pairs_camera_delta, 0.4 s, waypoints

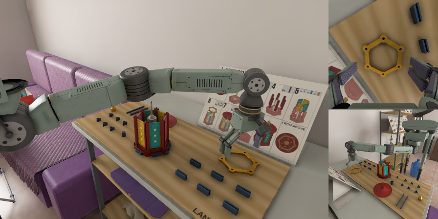R 263 141 674, 0 90 43, -94 15 -31, 120. Base. Camera 480, 0 -90 -43

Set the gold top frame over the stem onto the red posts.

position x=-1 y=+42 z=+19 rotation rx=-0.1 ry=+0.2 rz=+0.0 | base forward=+0 left=+0 turn_left=+0.0
